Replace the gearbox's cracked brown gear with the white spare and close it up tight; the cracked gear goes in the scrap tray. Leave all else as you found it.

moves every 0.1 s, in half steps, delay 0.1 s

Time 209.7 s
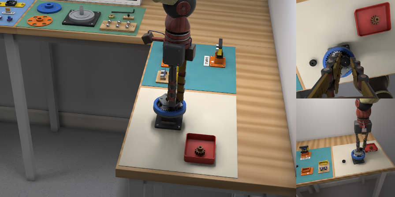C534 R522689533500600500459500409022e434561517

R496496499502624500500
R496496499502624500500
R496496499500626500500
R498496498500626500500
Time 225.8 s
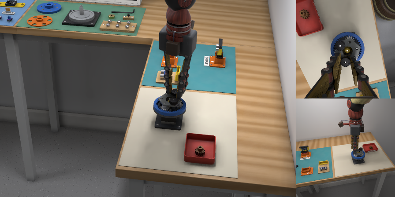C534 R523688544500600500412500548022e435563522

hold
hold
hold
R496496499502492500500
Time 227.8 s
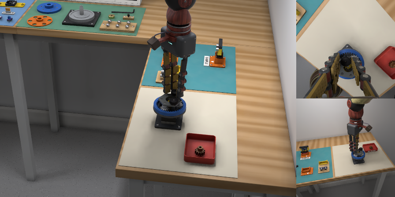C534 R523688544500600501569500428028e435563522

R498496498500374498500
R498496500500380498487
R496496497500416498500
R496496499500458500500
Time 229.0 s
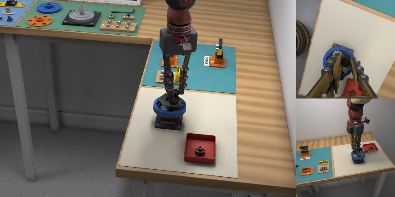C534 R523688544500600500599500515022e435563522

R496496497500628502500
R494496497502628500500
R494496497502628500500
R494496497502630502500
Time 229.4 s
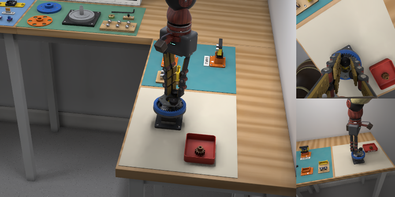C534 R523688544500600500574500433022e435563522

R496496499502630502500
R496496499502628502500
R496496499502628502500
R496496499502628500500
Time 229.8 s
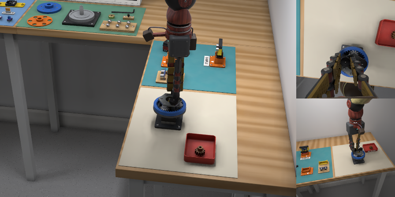C534 R523689543500600500493500400022e435563522

R496496499500630500500
R496496499500628500500
R496496499502628500500
R496496499502628500500
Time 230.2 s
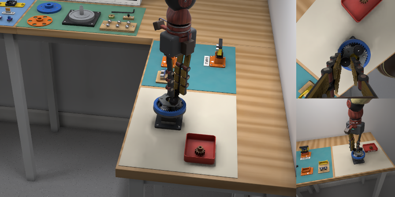C534 R523689543500600500418500443022e435563522

R496496499502630500500
R496496499502630500500
R498496500502620500510
R498496500502578502506
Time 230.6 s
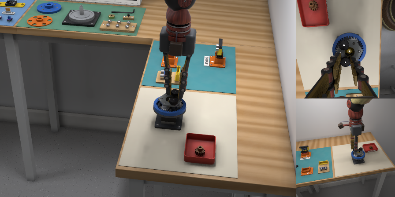C534 R523689544500600500404500529022e435562522

R498496500500532500500
R498496498500506500500
hold
hold
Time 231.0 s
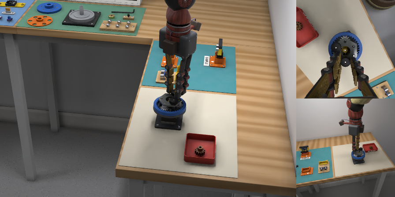C534 R523689544500600500420500560022e435563522

R496496499500492500500
R496496497500450500500
R496496497500404500500
R498496498500378498500
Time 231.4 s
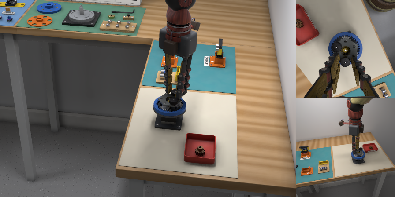C534 R523689544500600500413500550028e435563522

R498496500500374498500
R496494499500374500500
R496494497500374500500
R498496498500374500500
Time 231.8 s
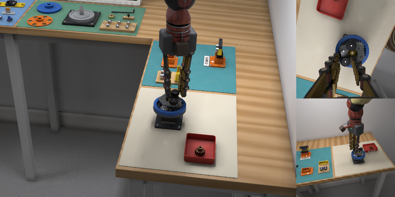C534 R523689544500600500406500467028e435563522

R498496498500374500500
R498496498500372500500
R498496498500372498500
R496496497500374498500
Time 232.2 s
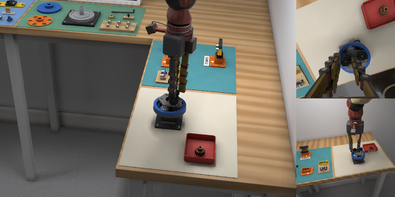C534 R523688544500600500466500406028e435563522

R496496497500374500500
R496496497500374500500
R498496498500372500500
R498496500500372498500
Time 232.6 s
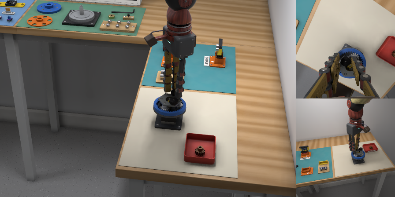C534 R523689544500600500551500414028e436563522

R498496500500374498500
R496496499500374498500
R496496497500380498487
R496496497500416500500
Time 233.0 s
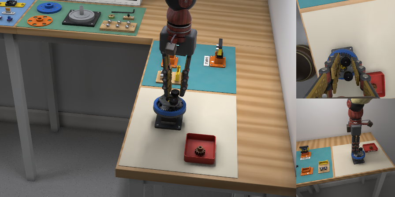C534 R523689544500600500599500485028e435563522

R498496498500458500500
hold
Re496530501
Re496530501
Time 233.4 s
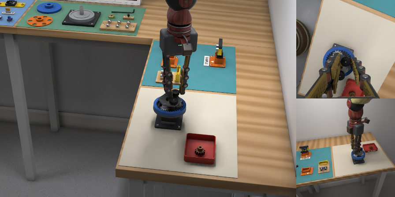C534 R523689544500600500597500525025e436563522

hold
hold
R496496497500498500500
R496496497500498500504
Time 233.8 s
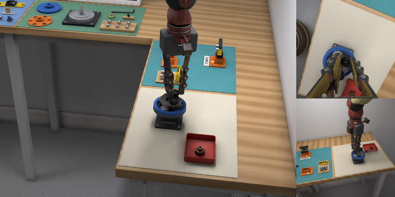C534 R523689544500600500597500524022e435564522

hold
hold
R496496497500550500500
R496496497500600500500
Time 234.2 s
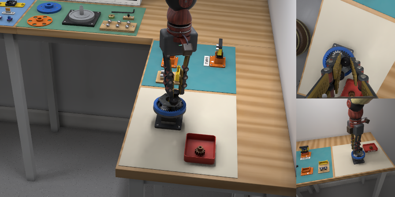C534 R523689544500600500597500525021e435564522

R496496497500628500500
R496496497500628500500
R496496497500628502500
R496496499500628502500
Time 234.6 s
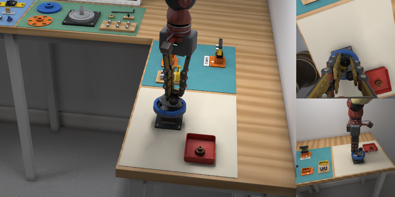C534 R523689544500600500587500450021e434564522

R496496499502628500500
R496496499502628500500
R496496499502630500500
R496496499502630502500
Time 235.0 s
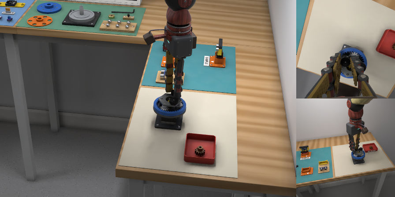C534 R523689544500600500516500401021e434564522

R496496499502628500500
R496496499502628500500
R496496499502628500500
R496496499502630500500
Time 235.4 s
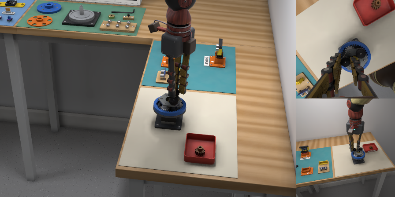C534 R523689544500600500432500426021e435564522

R496496499502628500500
R496496499502628502500
R496496497502628502500
R496496497500622500510
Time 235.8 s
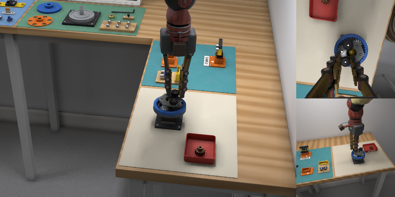C534 R523689544500600500400500507021e435564522

R496496497500580500506
Re506528503
hold
R498496498500500500500
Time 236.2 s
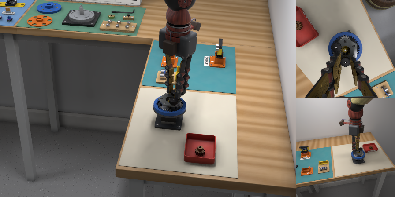C534 R523689544500600500420500560024e434564522

hold
R498496500500492500500
R498496500500450500500
R496496499500406500500
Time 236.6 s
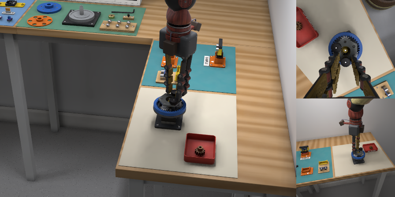C534 R523689544500600500419500559028e434565522

R496496497500378500500
R496496497500374500500
R498494498500374498500
R498496498500374498500
